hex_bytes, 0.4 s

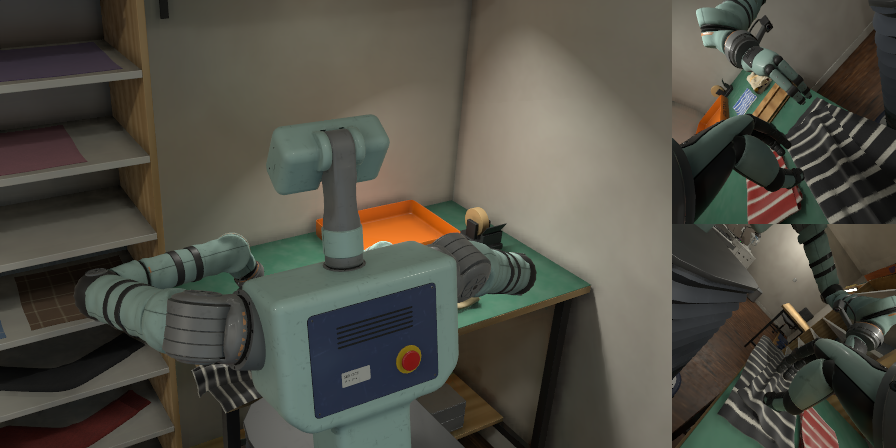R -9 938 1371, -28 95 -15, -83 -32 -45, 30, tips 13 18 104, 17 61 106, 3 61 105. L -120 926 1396, -8 100 -4, -88 -9 -47, 30, tips 13 -18 104, 18 -61 105, 3 -60 106. Base. Camera 1013, 1 44 90, 100 -2 0

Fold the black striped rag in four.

7EA8F08AE8FB809803A038008008008008008008008008008E8A518BF9777FB7FDA11800800800800800800800800800800800800
